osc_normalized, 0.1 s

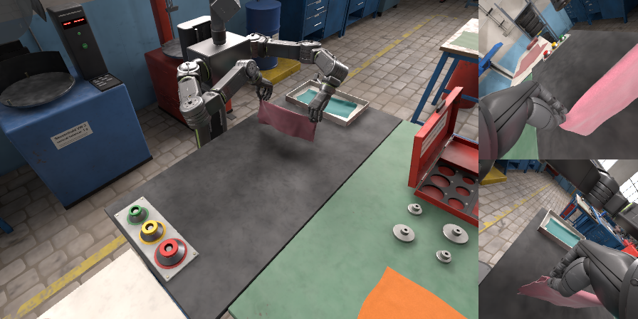R 325 5 979, 0 2 -100, 23 97 2, 0, tips 13 24 103, 17 34 102, 4 35 104, -11 38 102, -23 40 92. L 590 7 978, 0 -2 -100, -1 100 -2, 0, tips 11 -33 103, 19 -41 105, 4 -45 104, -11 -38 102, -23 -40 92. Base. Camera 1052 -852 1659, -53 49 -69, 71 70 -4

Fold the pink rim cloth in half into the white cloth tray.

[0.000, 0.000, 0.000, 0.000, 0.000, 0.000, 1.00, 0.000, 0.000, 0.000, 0.000, 0.000, 0.000, 0.000, 0.000, 0.000, 0.000, 0.000, 0.000, 0.000, 0.000, 0.000, 0.000, 0.000, 0.000, 0.000, 0.000, 0.000, 1.00, 0.000, 0.000, 0.000, 0.000, 0.000, 0.000, 0.000, 0.000, 0.000, 0.000, 0.000, 0.000, 0.000, 0.000, 0.000, 0.000, 0.000, 0.000]
